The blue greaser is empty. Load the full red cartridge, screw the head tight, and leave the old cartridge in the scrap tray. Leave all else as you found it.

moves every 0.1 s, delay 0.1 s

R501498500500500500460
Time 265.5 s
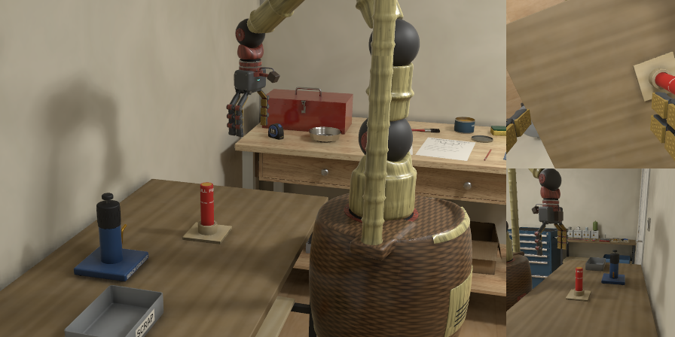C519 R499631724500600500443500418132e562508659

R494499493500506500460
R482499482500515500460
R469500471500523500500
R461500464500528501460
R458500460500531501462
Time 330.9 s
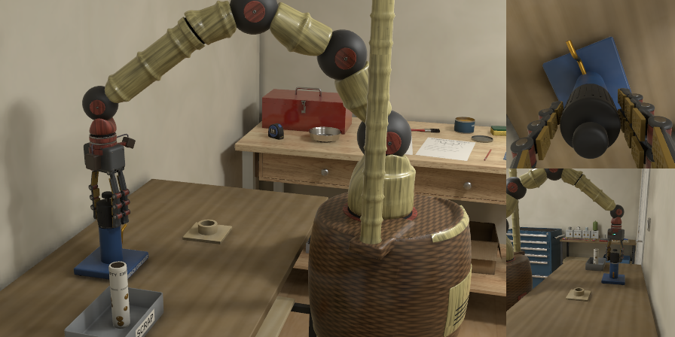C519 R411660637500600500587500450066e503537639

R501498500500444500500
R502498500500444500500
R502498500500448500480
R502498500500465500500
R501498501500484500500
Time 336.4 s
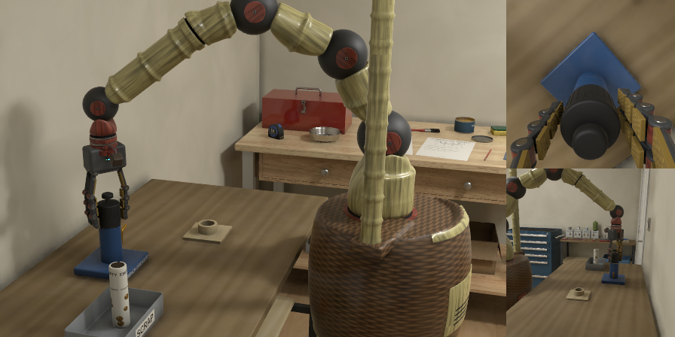C519 R411660637500600500422500437066e503537639

R502498500500444500500
R501498500500445500500
R501498500500445500500
R501498501500445500500
R502498501500444500500
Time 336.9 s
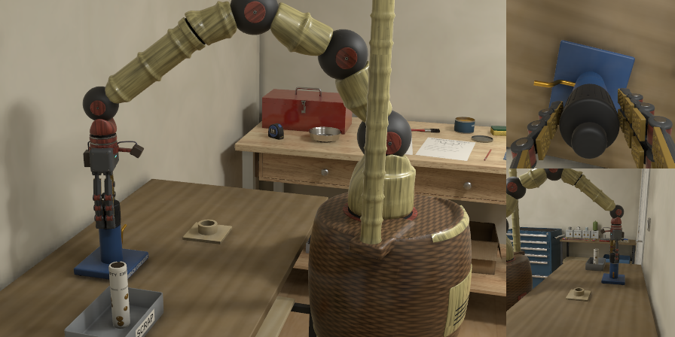C519 R411660637500600500508500400066e503537639

R502498500500444500500
R502498500500445500500
R501498500500445500500
R501498500500445500500
R501498500500444500500
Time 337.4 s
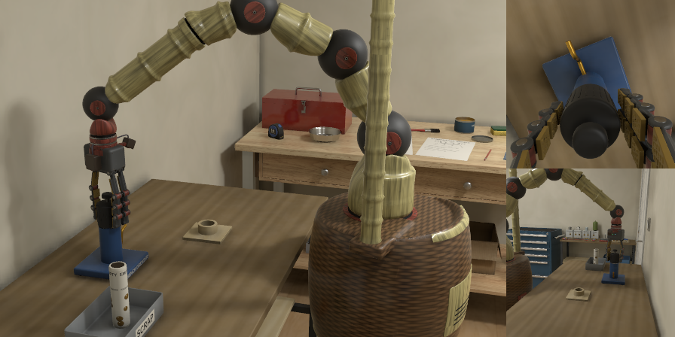C519 R411660637500600500587500450066e503538639

R502498500500444500500
R502498500500445500500
R502498500500448500480
R502498501500465500500
R502498501500484500500
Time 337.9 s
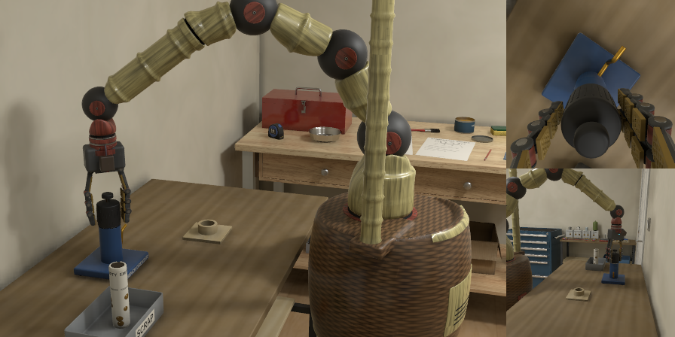C519 R411660637500600500591500542066e502538639

hold
R501498500
hold
hold
hold
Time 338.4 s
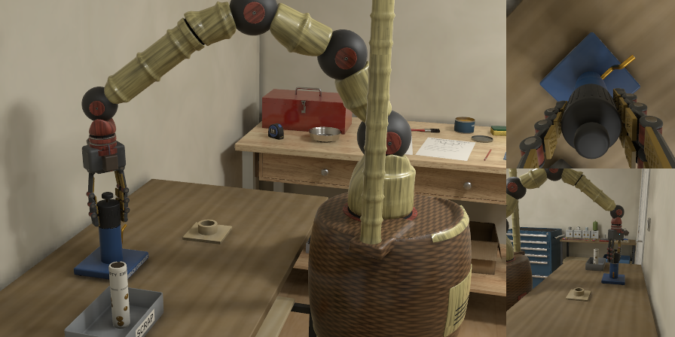C519 R411660637500600500584500554055e502538639

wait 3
R502498500
hold
hold
R503498500500521500500
R503498500500543500500
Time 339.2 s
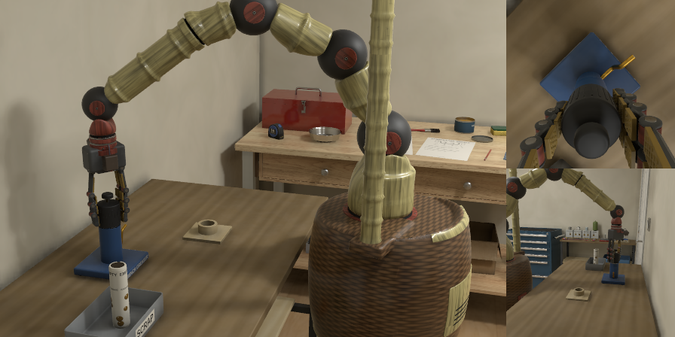C519 R411660637500600500584500554054e502538639

R503498500500555500500
R503498500500556500500
R503498500500556500500
R503498500500556500500
R503498500500556500500
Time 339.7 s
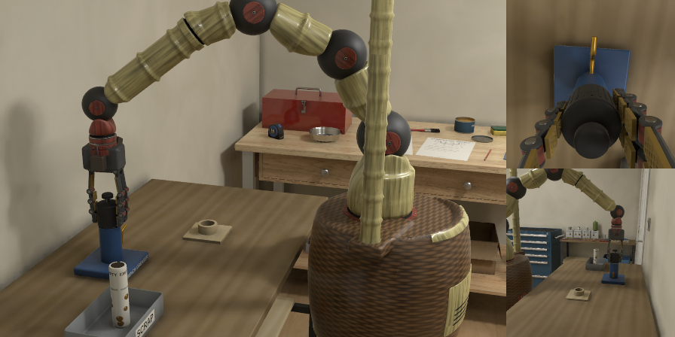C519 R411660637500600499596499472054e503538639

R503498500501556500500
R503498500501556500500
R503498500501556501500
R503498500501557501500
R503498500501557500500
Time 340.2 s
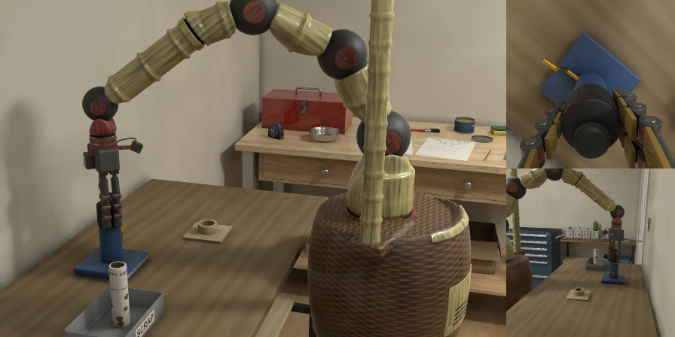C519 R411661637500600499532499405054e503537639

R503498500501556500500
R503498500501556500500
R502498499501556500500
R502498499501556500500
R502498499501556500500
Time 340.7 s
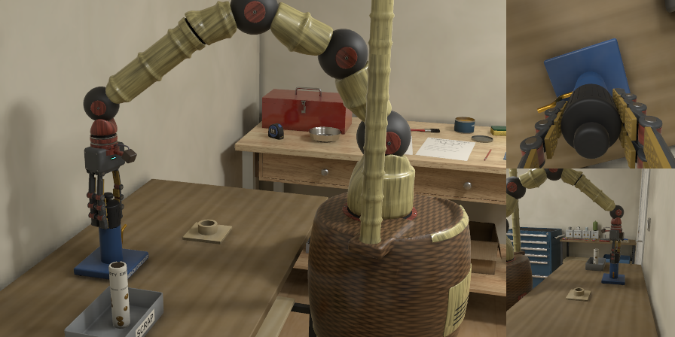C519 R411661637499600499440499420054e503537639

R502498499501556500500
R502498500501556500500
R502498500501556500500
R502498500500556500500
R502498500500556500500
